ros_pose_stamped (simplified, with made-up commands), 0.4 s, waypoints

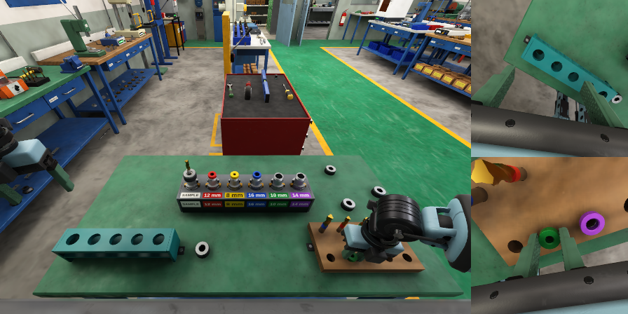R 293 -329 47, 1 1 -100, -17 -99 -1, 27. L 352 439 260, 1 1 -100, 35 -94 0, 90. Base. Head 0 42. Camera 93 0 599, 74 0 -67, 0 -100 0
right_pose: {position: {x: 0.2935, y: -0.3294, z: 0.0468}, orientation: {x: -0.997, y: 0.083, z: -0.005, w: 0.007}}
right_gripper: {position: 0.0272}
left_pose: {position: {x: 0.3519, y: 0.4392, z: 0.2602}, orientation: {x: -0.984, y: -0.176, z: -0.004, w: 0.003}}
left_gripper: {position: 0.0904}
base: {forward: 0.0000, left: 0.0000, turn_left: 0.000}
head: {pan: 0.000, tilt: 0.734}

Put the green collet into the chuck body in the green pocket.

right_pose: {position: {x: 0.2937, y: -0.3294, z: 0.0494}, orientation: {x: -0.996, y: 0.083, z: -0.003, w: 0.007}}
right_gripper: {position: 0.0187}
left_pose: {position: {x: 0.3520, y: 0.4393, z: 0.2601}, orientation: {x: -0.984, y: -0.176, z: -0.004, w: 0.003}}
base: {forward: 0.0000, left: -0.0001, turn_left: 0.000}
